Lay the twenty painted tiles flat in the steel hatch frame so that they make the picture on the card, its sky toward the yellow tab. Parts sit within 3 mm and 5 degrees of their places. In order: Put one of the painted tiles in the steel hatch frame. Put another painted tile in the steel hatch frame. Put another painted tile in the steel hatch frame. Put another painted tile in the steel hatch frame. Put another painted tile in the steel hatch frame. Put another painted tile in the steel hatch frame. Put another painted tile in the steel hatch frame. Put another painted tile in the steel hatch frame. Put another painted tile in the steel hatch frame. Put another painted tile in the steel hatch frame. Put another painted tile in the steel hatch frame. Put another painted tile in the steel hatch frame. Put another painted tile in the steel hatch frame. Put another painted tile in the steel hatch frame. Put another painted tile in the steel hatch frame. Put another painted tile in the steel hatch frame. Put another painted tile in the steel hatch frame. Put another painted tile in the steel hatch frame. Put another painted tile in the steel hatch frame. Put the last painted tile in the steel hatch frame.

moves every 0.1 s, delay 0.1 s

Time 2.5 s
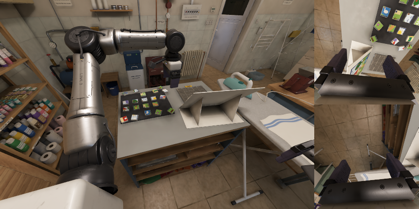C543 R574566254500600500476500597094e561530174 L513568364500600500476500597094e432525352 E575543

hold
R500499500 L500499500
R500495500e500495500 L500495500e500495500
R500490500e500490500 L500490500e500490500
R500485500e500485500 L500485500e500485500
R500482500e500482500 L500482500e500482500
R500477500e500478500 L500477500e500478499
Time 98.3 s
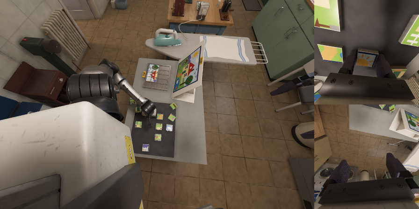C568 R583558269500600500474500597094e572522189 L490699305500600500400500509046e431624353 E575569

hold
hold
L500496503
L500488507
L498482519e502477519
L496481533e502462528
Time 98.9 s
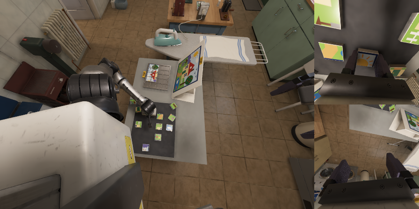C568 R583558269500600500474500597094e572522189 L490697306500600500400500509045e431622355 E575569

L495484548500501500500
L494489557500502501500
L494494563
L493497564500501501500
L493499564501501501500
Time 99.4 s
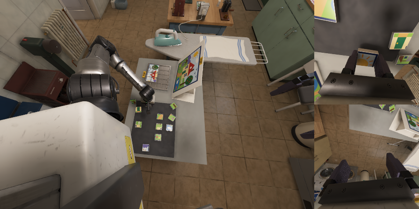C568 R583558269500600500474500597094e572522189 L487690330499600500401499511045e432598369 E575569

L493500564501502501500
L494501564
L493502565500501501500
L493504558500501501500
L495505547
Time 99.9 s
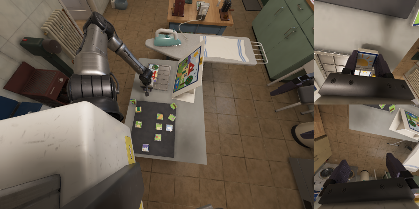C568 R583558269500600500474500597094e572522189 L483691366497600500401497513045e437578376 E575569

L497507532501501500500
L498507517
L499506506
L500504501
L500503500
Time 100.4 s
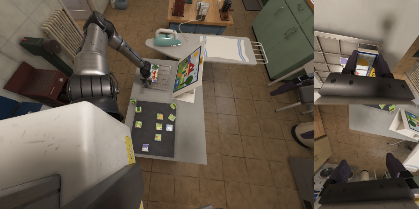C568 R583558269500600500474500597094e572522189 L482694378497600501401497514045e437581375 E575569

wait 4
L500500500
hold
hold
L500504500499501501500
L500508500
L500509499
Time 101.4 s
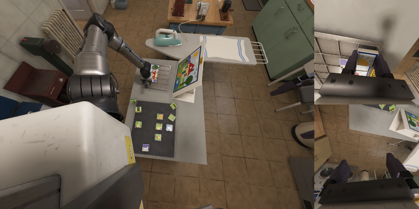C568 R583558269500600500474500597094e572522189 L482695378496600500401496515045e436583375 E575569

L500508499
L500507501
L500506501
L500504500
hold
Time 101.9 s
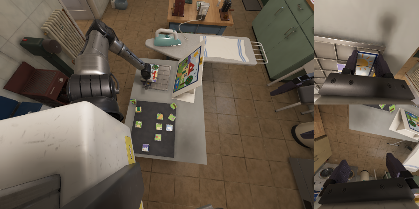C568 R583558269500600500474500597094e572522189 L482699378496600500401496515045e436587374 E575569

hold
L500501500500500500515
hold
hold
hold
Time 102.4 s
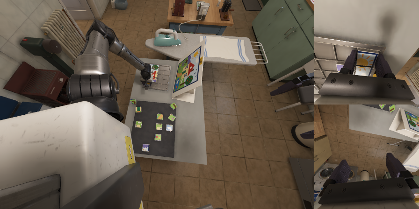C568 R583558269500600500474500597094e572522189 L482699378497600500401497515059e436587374 E575569

hold
hold
L500499499
L500492495500501500500
L500483489500503500500
L501478476500509500500
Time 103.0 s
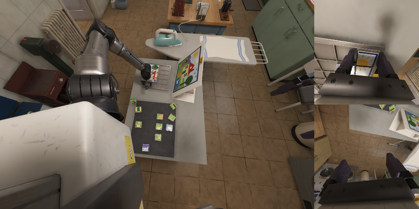C568 R583558269500600500474500597094e572522189 L482697377496600500401496516060e436584375 E575569

L501479461500514500500
L500485445499518500500
L500490437499520499500
L501495433499522499500
L501497432500522499500
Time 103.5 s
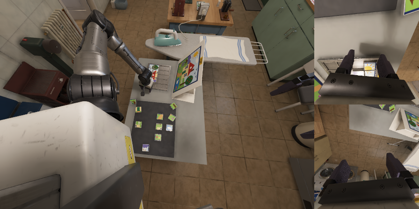C568 R583558269500600500474500597094e572522189 L482689353497600501410497543060e436582375 E575569

L501499433500521500500
L501499433499521500500
L501500433499521500500
L501500433499521499500
L501500433500521499500
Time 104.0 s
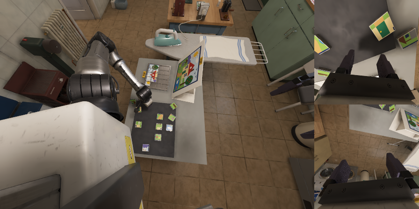C568 R583558269500600500474500597094e572522189 L483688322498600501430498571060e432600368 E575569

L501500433500522500500
L501500433499522500500
L501501433499521500500e512552459
L501502434499521500500e516550456
L502502434500521500500e518547453
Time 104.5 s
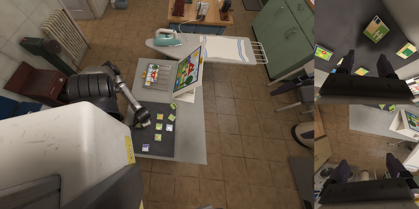C568 R583558269500600500474500597094e572522189 L483689284499600501465499594060e435634345 E575569

L501502433500521500500e520542450
L500502434499521500500e522537449
L500504444499518500500e519528456
L500505458499514500500e515520466
L500504474500508500500e510511479
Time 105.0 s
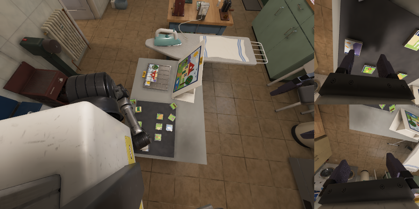C568 R583558269500600500474500597094e572522189 L484690253500600501500499600060e445650322 E575569

L500504487500504500500
L500504496
L500504500
hold
L500501500
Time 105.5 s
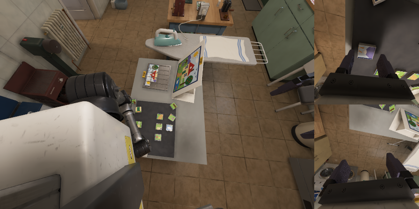C568 R583558269500600500474500597094e572522189 L484692247500600501505499600060e446652319 E575569

hold
hold
hold
L500507499499499500500
L500513499
L500515499500499500500
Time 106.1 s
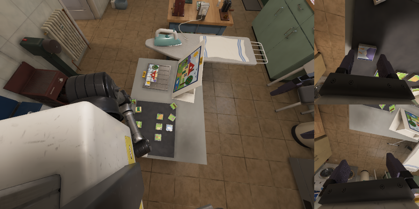C568 R583558269500600500474500597094e572522189 L484694247500600500505500600060e446652319 E575569

L500512499500499500500
L500508499
L500505500
L500503500
hold
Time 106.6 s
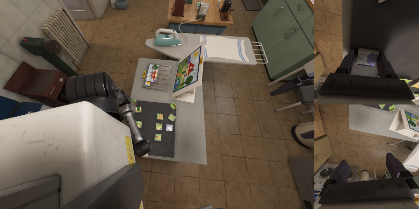C568 R583558269500600500474500597094e572522189 L484699247500600500504500600060e445652319 E575569

L500500500
hold
L500500500500500500476
L500500500
hold
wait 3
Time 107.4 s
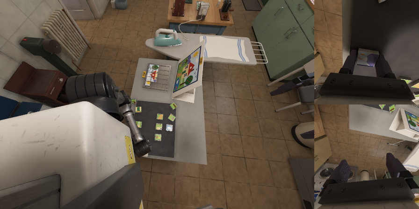C568 R583558269500600500474500597094e572522189 L484699247500600500504500600047e445652319 E575569

hold
hold
L500499501
L501491505500501500500
L501483512500504500500
L503480526500510500500
